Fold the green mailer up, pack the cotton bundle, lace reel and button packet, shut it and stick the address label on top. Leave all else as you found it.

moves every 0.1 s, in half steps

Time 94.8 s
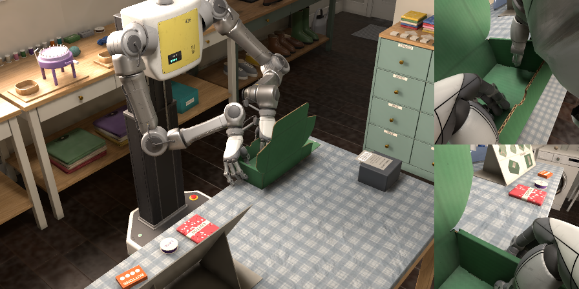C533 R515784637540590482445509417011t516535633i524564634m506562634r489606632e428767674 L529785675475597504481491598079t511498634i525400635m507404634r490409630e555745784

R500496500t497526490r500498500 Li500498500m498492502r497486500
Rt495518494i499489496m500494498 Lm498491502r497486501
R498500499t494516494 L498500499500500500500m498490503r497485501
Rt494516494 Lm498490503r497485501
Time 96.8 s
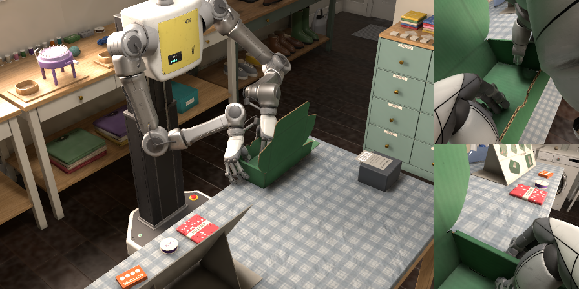C533 R517784638540590482445508417004t517539632i525561634m507559633r489595632e429768675 L530784676474596506480488597083t510499634i525399635m506400637r488401632e556744784

R529500530t490522491i498485494r499495500 L525502533r501500500
R534500533t490522491r499495500 L531502534t500499499r501498499
R534502533t490522490r500495500e531492510 L531504534m500501500
R527502529t490523490i497486494r500495500 L527508529m500499499
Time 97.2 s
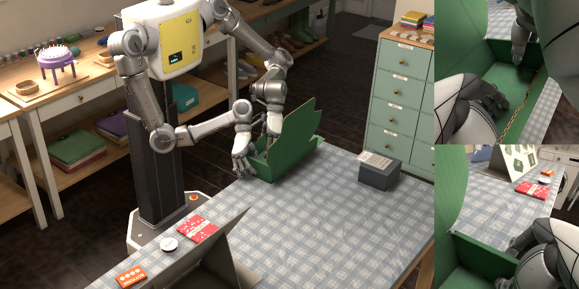C533 R523784644540590482445508417004t517539632i526560634m506559633r489590632e435767678 L536784682473596508480487597080t511498634i525399635m506405637r489399632e559741790

R519504520t490521491i497487495r500495499 L518512521m501498499
R509508512t490523490i497486494m500489495r500495499 L508522514t500501500m500497499
R504512505t490523491i497485494r500495499 L502532508m500496500
R503514504t490522491r500495500 L499534506m500495500
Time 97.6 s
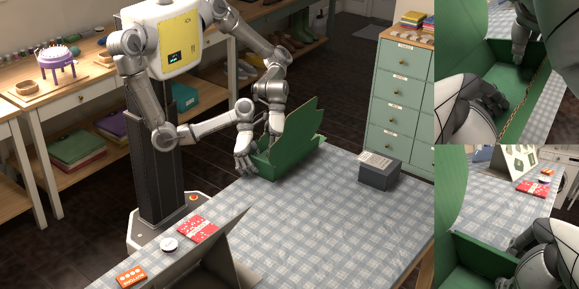C533 R525784646541589481445508417004t517540632i525561635m507559634r489583630e437766679 L539785685474597505480490598081t511499633i525399635m507405635r490399630e559740794

R503512502502498501500t490522491r500496500 L499532506m499493501
Rt490522490r500496500 L500530504509498505500m499492501r498499502
Rt502526489i497483493m498492497r500496500 L500530504m498491501r497499502
R501502498500500500500t502526489 Lm498489501
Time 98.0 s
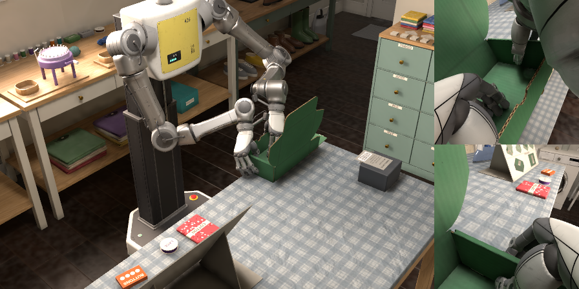C533 R525784646541589482445508417004t517540632i526561635m507560634r489578631e438766679 L539785685475597504480491598081t510499633i525399635m507405634r491400630e558741794

Rt502526489i496483492r500496500 Lt500499501m498489502r496498502
Rt502526488m500491496 Lm498488502
Rt502526488r500497500 Lm497487502r495498502
Rt502525488r500497500 Lm497487501r495498502
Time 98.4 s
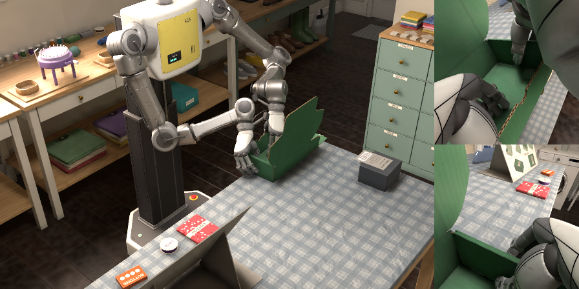C533 R525784646541589481445508417004t517540632i523561635m507560634r489574631e438766679 L539785685475597504480491598082t510499634i525399635m507403635r490399631e558741795

R501500498500500500500t502525488r500497500 Lm497486501r494498502
Rt502525488r500497500 Lm497485501
Rt502525488r500497500 Lt500499500r494497502
Rt502525489r500497500 Lm498486501
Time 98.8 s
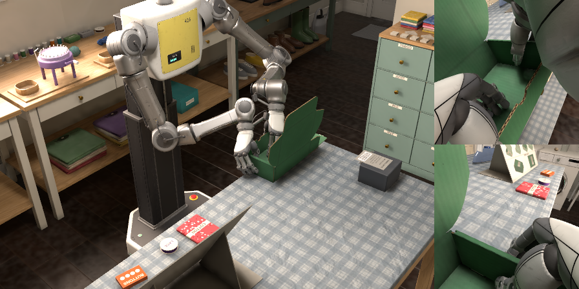C533 R525784646541589481445507417004t517540632i523561635m507560634r489570631e438766679 L539785685475597503480492598082t511499634i525399635m506400635r490400632e558741795

Rt501516494i499489496m499494498r500499500 Lm499486501
Rt500503499i500498499m500499499r500501500 Lr494497501
Rt500499500i500501500m500501500r500503500 Lm499486500
Rr500503500 Lt500499499r493496501
Ri500501500m500501500r500503500 Lm499485500
Rt500500499 Lt500500499r493496500
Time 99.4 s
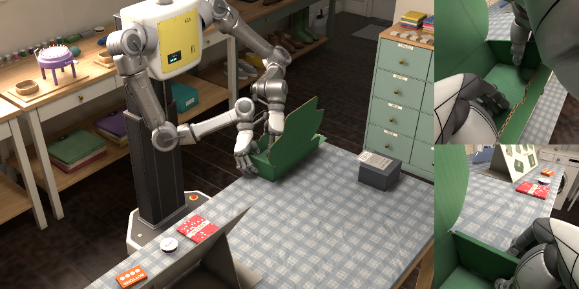C533 R525784646541589481445507417008t517538632i524563635m507562635r489572631e438766679 L539785685476597503480492598082t511497634i525399635m506398635r490400632e558741795

Rt500497500i499504500m500504500r500504500 Lt500501500m500488500
Rt498491501i500509500m500511500r500507500 Lr492496500
Rt498490501i501508500m500511500 Lm500488501
Rt499493501m500507500r500503501 L500532504
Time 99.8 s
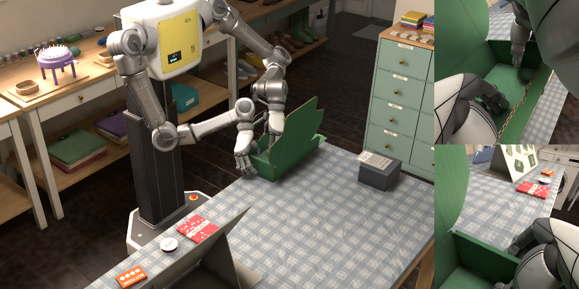C533 R525784646541589481445508417024t515531633i524571635m507571634r489579631e438766679 L539785685476597503480492598083t511498633i525399635m507398635r487397631e558741795

Rt500498501m500502501r500500501 Lm499488501
Rr500498500 Lm499489501r495499501
R502492497502492501500r500497500
R504468493501478503500r500497500 Lr496500501
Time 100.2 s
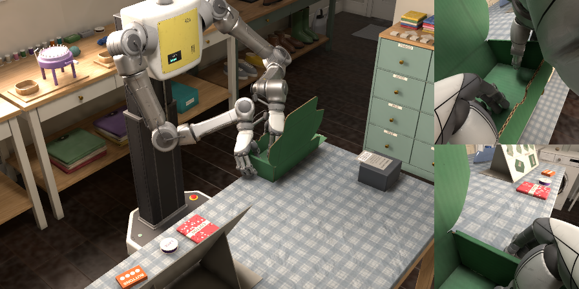C533 R526783646541590482446508416028t515528634i524572635m507573635r489578631e438766679 L539785685476597503480492598083t511498633i525399635m507398635r487397631e558741795

R507444488497466501500r500497500 Lr496500502
R508430486496460503500e492488445
R503434483496466503500r500497500e494486446 Lm499490501
R492460477497480501500r500498500 Lr497501501
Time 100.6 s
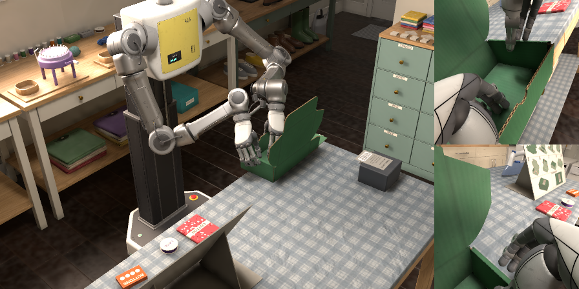C533 R527770644543590491469505405028t515528634i524572635m507573635r489575631e436764669 L539785685476597503480492598083t511498633i525399635m507399635r487397631e558741795

R488490477
R492512486500498500500
R497524496 Lm498490501
R498532499 Lr497501502
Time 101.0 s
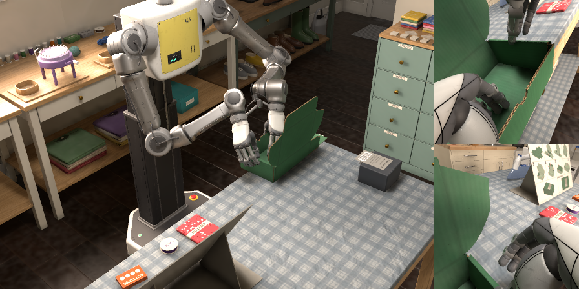C533 R525769641543590492473504404029t515528634i524572635m507573635r489574631e433764667 L539785685476597503480492598083t511498633i525399635m507399635r488398631e558741795

R497536496
R497526494 Lr498502502
Rt501506500
Rt501507500 Lm497491501r498502501
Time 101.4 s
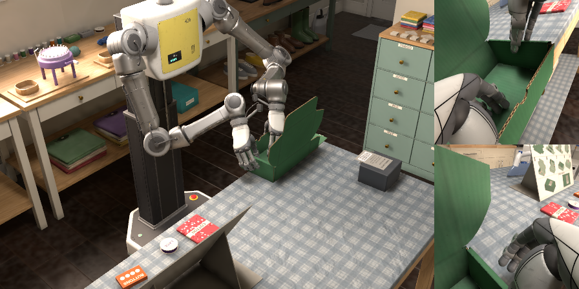C533 R525774642543590492473504404033t514523635i524572635m507573635r489574631e431765668 L539785685476597503480492598083t511498633i525399635m507398636r488397632e558741795

Rt501509499 Lr498503501
R501496498t502510499
R506472506t502510498
R508460507t502510498e525490493
R497476496t502508498 Lm496491500
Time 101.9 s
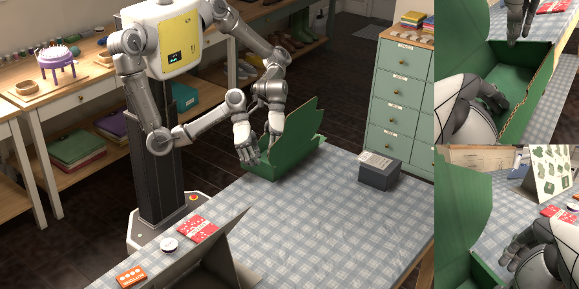C533 R526769643543590492473504404025t515531634i524572635m507573635r489574631e435764667 L539785685476597503480492598083t511498633i525399635m507399636r488398631e558741795

R491504488t500501500
R492520489t499496501 Lr499503501
R496532495t499495501 Lt500500501
R497540496 Lm497493501
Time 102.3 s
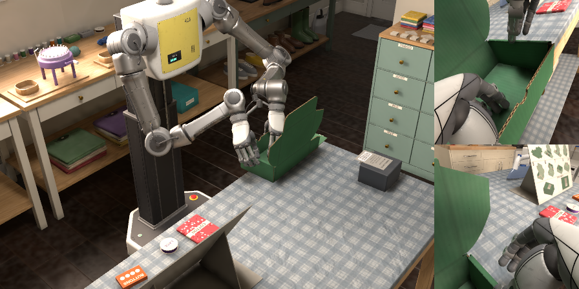C533 R525769642544589492473505404025t515531633i524572635m507573635r489574631e433764667 L539785685476597503480492598084t511499634i525399635m507397635r488397631e558741795

R497546496t499496501 Lm497494501
Rt499495502 Lm497495502r499505502
Rt499494503 Lm497497502r499506502
R499524490t500500501 Lr499507502
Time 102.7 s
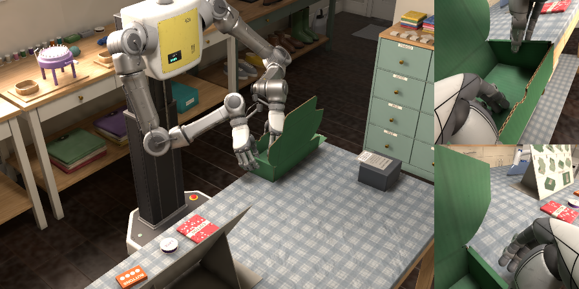C533 R525775642543590493473505404034t514523635i524572635m507573635r489574631e431765668 L539785685476597503480492598084t510499634i525399635m507397635r488398631e558741795

Lm497496501
Rt501506499 Lt500499499
R498488499t501508499 L495520509r499504501
R497454501499498502500t502509499e516490488 L493490508m496496501
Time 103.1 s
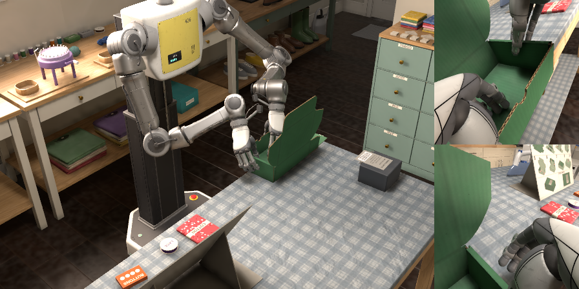C533 R525774641543590492473504404035t514522635i524572635m507573635r489574631e431765668 L539785685475597503480492598084t511498634i525399635m507397635r488398632e559741795

R496432507497488505500t501506498i500503500m500503500r500503500e523484476 L503456506512500500500
R499442518495466513500t500500499i500507501m500506500r500507500e513480461 L529422505507506483500m499501500r500501500
R505464528493446521500t499491500i500510501m500509500r500510500e502478451 L553410512503514470500t499504500i500497500m502501499r501494499
R510480531490432526500t498488500i500511500m500511500r500511500e497472441 L570424526500524468500t499507500i500493500m503498499r501490499
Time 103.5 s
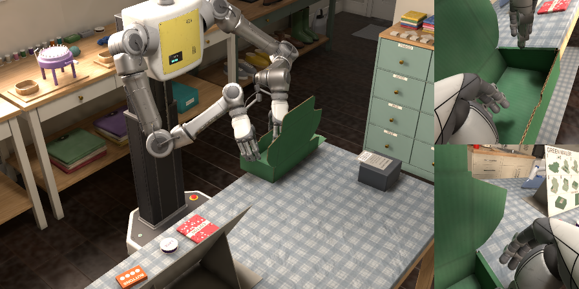C533 R526764645535593498495499400038t514525634i524579636m507579635r489580631e434761660 L546772686487599508483490598086t510499633i525399635m504395636r488401632e566732793

R514490533489424528500t498487500i500511500m500511500r500510500e497468436 L581448543498534476500t498509500i500492500m502494499r501488499
R515496534489422528500t498488500i500511500m500511500r500510500e499466437 L586476567492548489500t499510499i500491499m501491499r500488499
R516498532489422528500t498489500i500510500m500510500r500510500e500462438 L589498582491556500500t499510497i500490497m501490497r500489497
R516498529489420524500e499458437 L593508587492558502500t499511495i500489495m500489496r500489495
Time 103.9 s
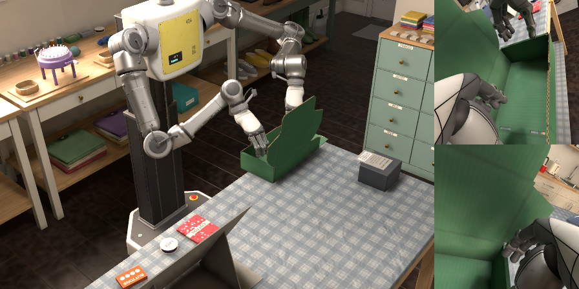C533 R528763652514599503550495413067t512510634i525593636m507593636r489593631e434754647 L565765699500600505515495599104t509511632i525387634m506386634r488385631e574713809

R512498527492418518500e491456438 L603514574494554503500t499512494i500489493m500489494r500489493
R506502526494418515500e483458440 L616528554497548501500i500491494m500491494r500491494e513466498
R502504522496418511500e478456442 L628542533503542499500m500495496
R502508517498418508500e476454441 L632548519505538498500r500498499
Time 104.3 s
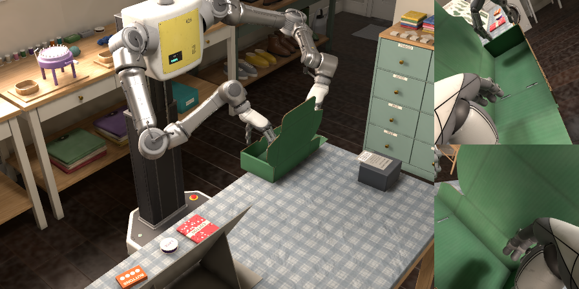C533 R530763658500600500590500457074t511506634i525596636m507596636r489597631e431745635 L590771712501600503550497587104t507523627i525375627m506375627r488374623e576703812

R507508513501416503500e480448443 L622546495506532497500
R512508511502414501500 L598546461504520497500
R517506507504416500500 L562540439504506497500
R522508506504416500500 L515526440504492497500
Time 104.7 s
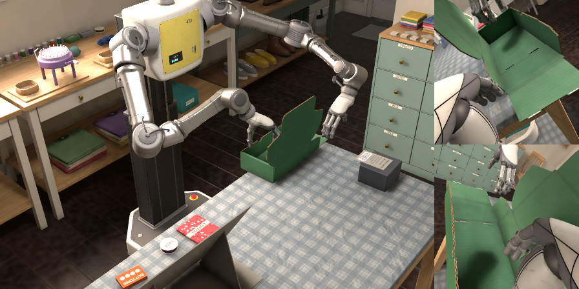C533 R532765660497600498599503511074t511506634i525596636m507596636r489597631e430733623 L610779707501600504563496578104t507523626i525374627m506374627r488373623e578708789

R522514506503426499500 L480514450502484497500
R516534504503452499500 L463508459500482496500
R508554502503476499500 L463504468499484497500
R502570501 L476502482
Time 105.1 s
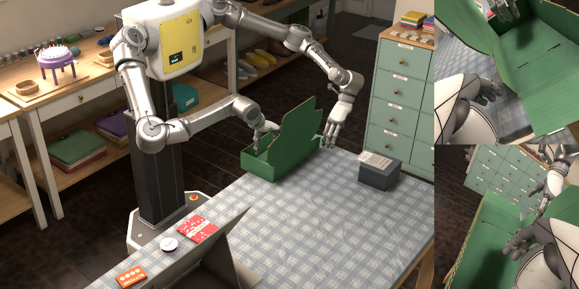C533 R536772661498600498584503554074t511506634i525596636m507596636r489597631e434726620 L607782696502600506553494584104t507523626i525374627m506374627r488373623e578711786

R500570500 L490500494500496500500
R497560501500500500500
R497546501
R497538501
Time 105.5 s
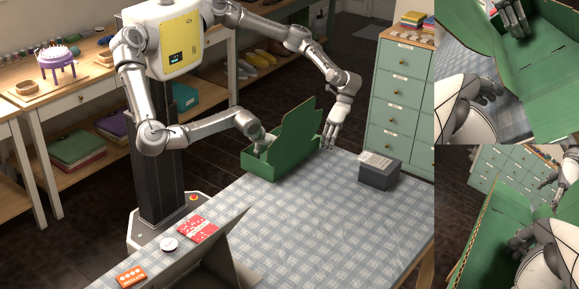C533 R537785661497600499583503555074t511506634i525596636m507596636r489597631e433732623 L606783695502600506552494585104t507523626i525374627m506374627r488373623e577711786

R497532501 L497498501
R494526499
Ri500502500m499503501
Ri501502500m500503501
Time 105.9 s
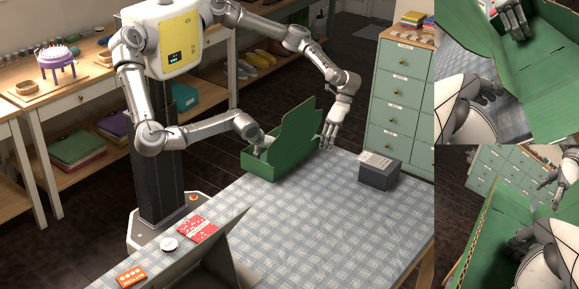C533 R537787661500600500584500555073t511506634i524595635m507595635r489597631e433733624 L605782696502600506552494585104t507523626i525374627m506374627r488373623e577711786

hold
Ri501503500m500504501
L497500501
Rm499505501 L472500509498502499500
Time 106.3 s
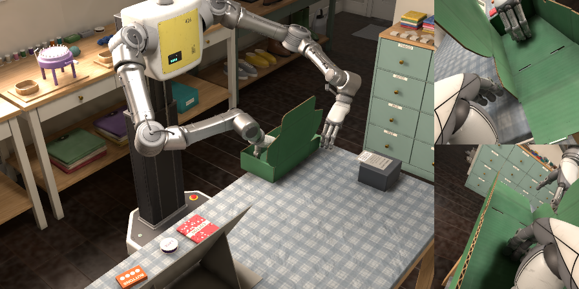C533 R537787661500600500584500555073t511506634i525595635m507595635r489597631e433733624 L605783696502600506552494585104t507523626i525374627m506374627r488373623e577711786

R496524500 L439502523498504499500
Ri501504501m499506502 L421502531498504499500e496498564
L418504532500504500500
L422506511499514502500
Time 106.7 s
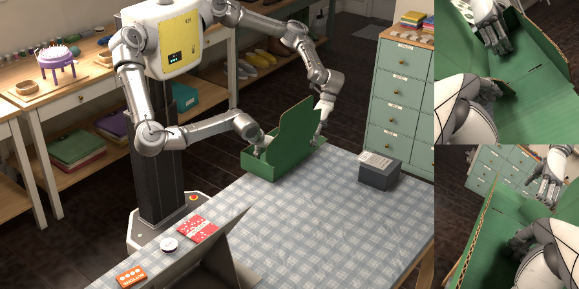C533 R537787661501600500584499555073t511506634i525595636m507595635r489597631e432733624 L588783702504600505555494583104t507523626i524375627m506374627r488373623e576711798

Ri501505500m499506502 L429506483499524502500
Rt500499499m499506501 L443508459501524503500
Ri501505499m499507501 L457506446502518501500m501499500
L470506439
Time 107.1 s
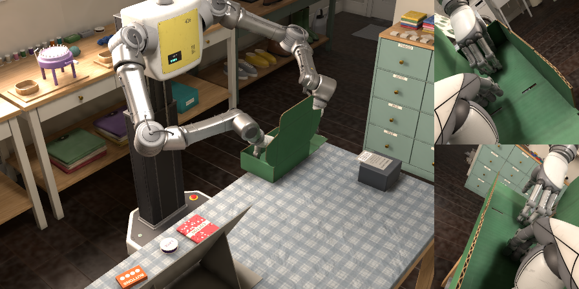C533 R537787661501600500583499555073t511505633i525595635m507595635r489597631e432733624 L577785693504600504567495574104t507523626i525374627m506374627r489375624e576715792

Ri501506499 L478506437500504500500
Rm499507502 L488504456
Rt500499501m499508502 L496500482r500499499
Ri501504500 Lr500499499
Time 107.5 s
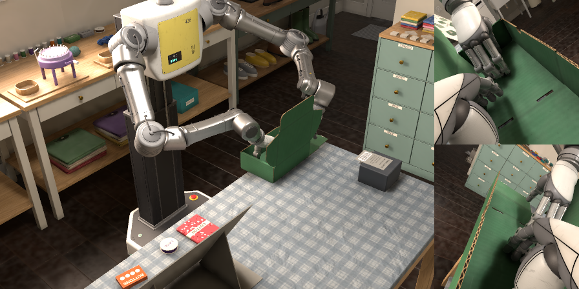C533 R537787661501600500583500555076t511505633i525600635m506595634r489597631e433733624 L575785686504600504568495574104t507523626i525374627m507374627r489374623e575716783

Rt500500501 L502498505
Ri500497501m499509503 L510486540
Rm499510503 L520470587
Ri499496500m499510503 L522450611r499500500
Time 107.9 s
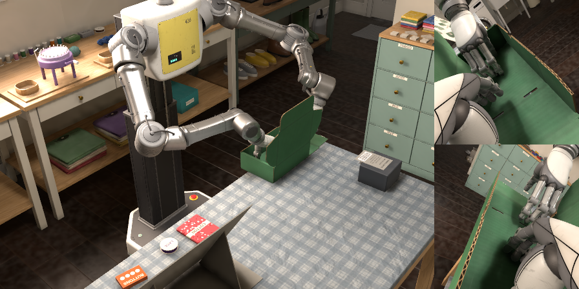C533 R537787661500600499583500555076t511505634i526600635m506595634r489597631e433733624 L577782694504600504567494574104t507523626i525374627m507374627r489373623e576714792

Ri499495500m499511503 L514432609e508440603
Rt500503500i499498500m500505502 L501424599e504434594
Rt500508500i500497501m500501501 L489426593e497432590
Rt501511500i500495501m500500501 L462450589
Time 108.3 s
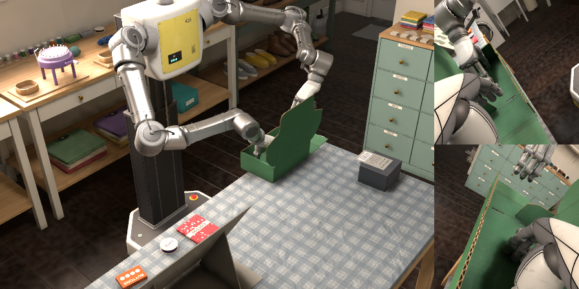C533 R537787661501600500583500555075t511505634i525599635m506594635r489597631e433733624 L577766718505600503567495574104t507523626i525374627m507374627r488373623e577701814

Rt500509500i500496501 L436478586
Rt500507500 L424506579
Rt500504500i500497500m500501501 L429522570
Rt500502500 L453554543
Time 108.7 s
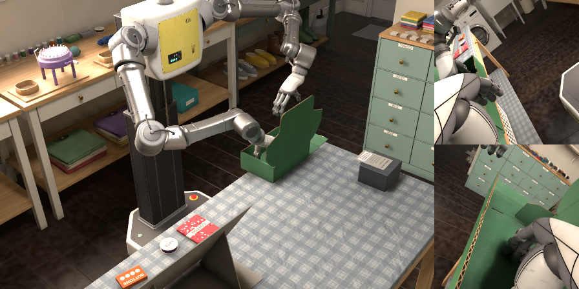C533 R537787661500600500583500555073t511507634i525598635m506594635r489597631e433733624 L562768734504600503567494574104t507523626i525374627m507374627r488373623e571694831

Rt500501500i500498500m500502501 L481584513
L510578483
Rt500501500 L532552459
Rt500501500 L546524439
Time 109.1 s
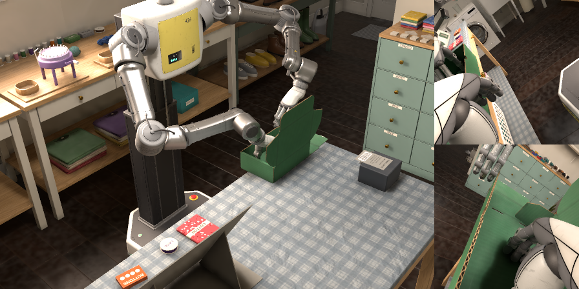C533 R537787661500600500583500555073t511507634i525598635m506593634r489597631e433733624 L565782731503600504567495574104t507523626i525374627m507374627r488373623e570704827

L549508429
Rm500503501 L538498420r500501501
Rt500500501 L519498417e518520423
L492498420
